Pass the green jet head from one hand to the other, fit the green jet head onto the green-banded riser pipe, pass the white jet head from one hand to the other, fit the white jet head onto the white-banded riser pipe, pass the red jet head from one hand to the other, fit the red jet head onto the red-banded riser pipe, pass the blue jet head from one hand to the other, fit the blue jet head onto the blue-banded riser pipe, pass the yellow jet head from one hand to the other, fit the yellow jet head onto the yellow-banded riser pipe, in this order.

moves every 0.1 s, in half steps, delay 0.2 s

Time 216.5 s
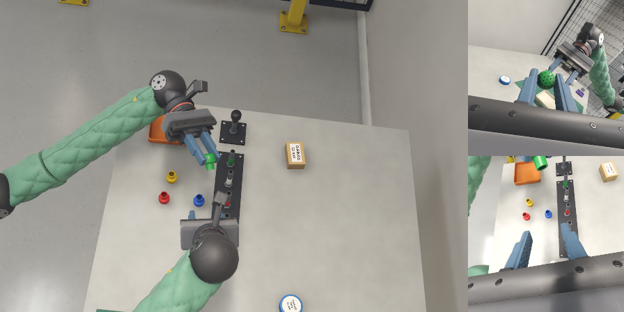C559 R516790382501571571600498501046e428793262 L519777410544501410415469458026e389831416

R493564469491538505500 L519540535539512502500
R495562471492536504500e481540485 L517540536537512501500
R493566469490536503500e479540488 L519538538539512502500
R493566469490536503500e480536490 L519538540539512502500
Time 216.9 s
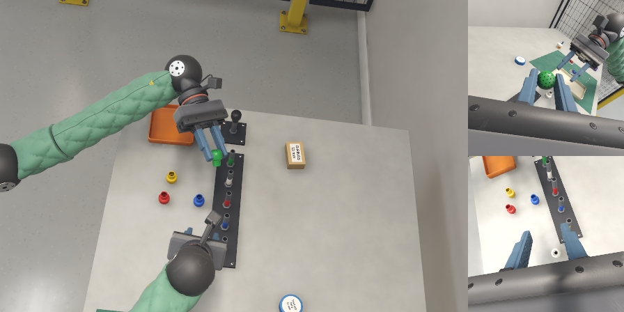C559 R516803376516576563597500475046e424802254 L523786418536525410411479459026e392820429

R492562471492534504500e482532494 L521536539539512502500
R494562475492528504500 L519538540539510502500
R495558481495522504500 L519538540539510502500
R497542488497514500500 L519538540537512501500
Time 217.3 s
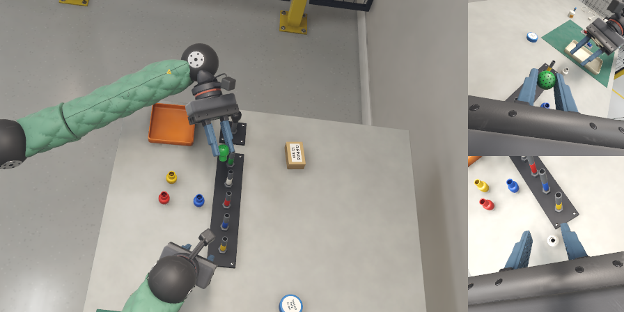C559 R515817370528580553588500453046e419810249 L528795426528548417408488462026e397807437

R496528492 L519536540537512501500
R497512498 L519536540539512502500e541422496
R498502499500500500500 L516536541537510501500
L513536533532510502500
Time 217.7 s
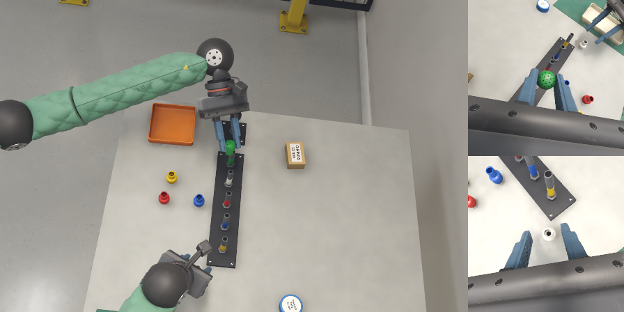C559 R515825369531581550585500447046e417813248 L533803435520569430405496468026e401795441

R497494498 L508538526524508501500
L505532514514504501500
L501524506
R498496499 L498510499
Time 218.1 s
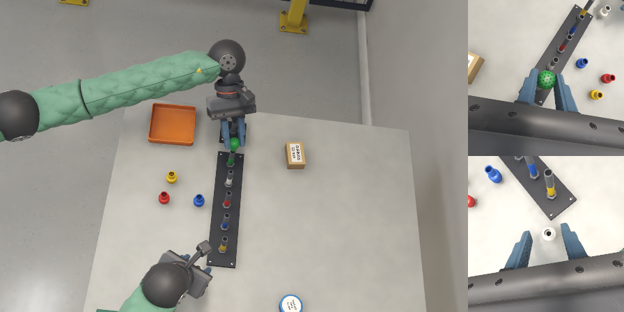C559 R514825369531581550585500447046e417813248 L535812441516580442404500473026e404788441

L496500495501500498500
hold
hold
hold
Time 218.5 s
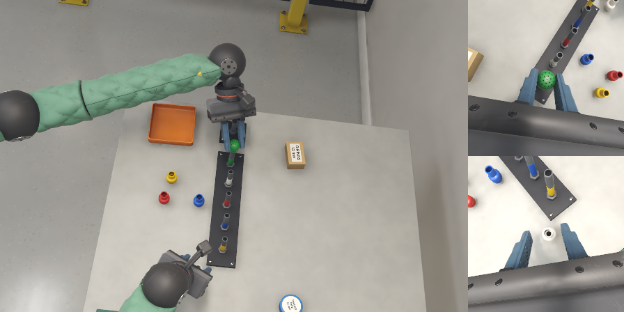C559 R514825369531581550585500447046e417813248 L535814441516581443404500473026e404789441

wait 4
L497498498
L496500499499500502500
L496504499
L496506499
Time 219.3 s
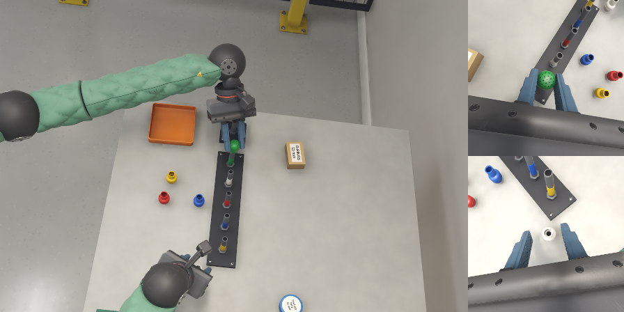C559 R514825369531581550585500447046e417813248 L535814442516580443404500473026e404789441

L496510499
L496512499
L495516496
L495520496
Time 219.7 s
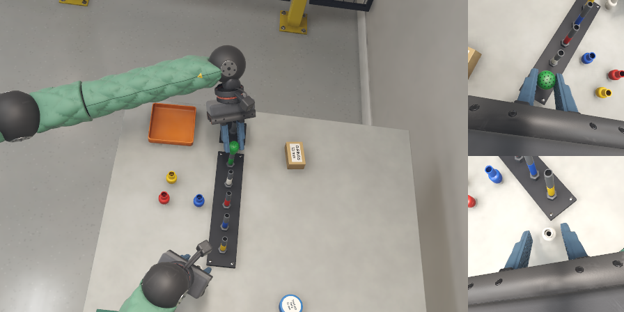C559 R514825369531581550585500447046e417813248 L535817442516580442404500473026e404789441

L495522496
L495520496
hold
hold
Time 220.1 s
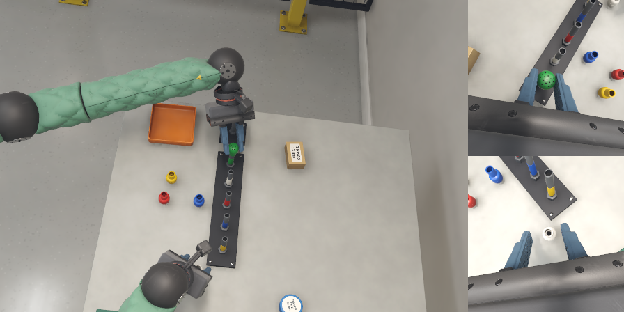C559 R514824369531581550585500447046e417812248 L535819442516580442404500473026e404790441

L495506496
L495502496
L495496496
L495492496
hold
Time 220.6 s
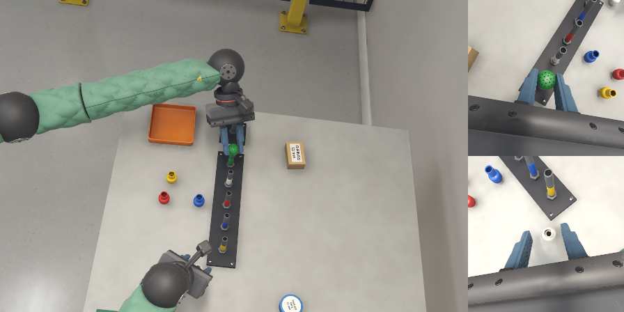C559 R515825369531581550585500447046e417813249 L535819442516580442404500473026e404790441

hold
R498502499
R500514500
R502526504 L495500496
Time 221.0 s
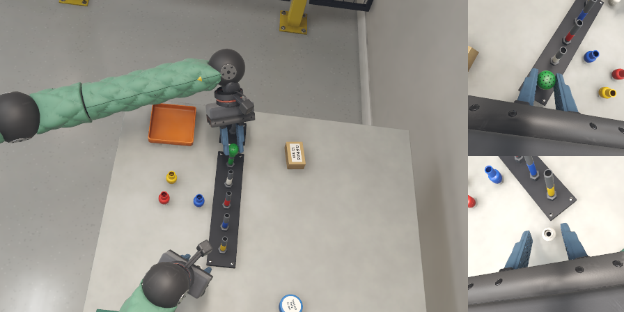C559 R515825369531581550585500447046e417813248 L535819442516580443404500473026e403790441

R501530506 L495506496
R501524506 L495508496
R502516501
L495508496500500503500
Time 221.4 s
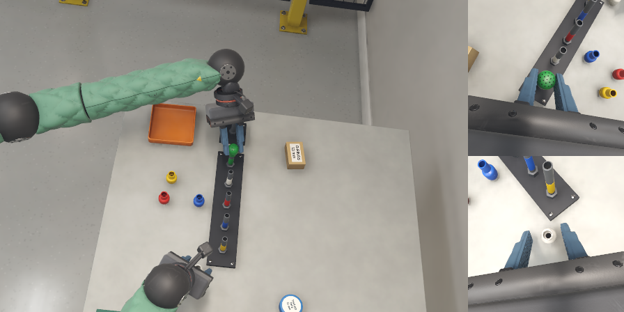C559 R515831371531581550585500447046e416814250 L535819442516580442404500473026e403790441

hold
hold
R498498499500500500460 L495508496502500501520
R498498499500500500460
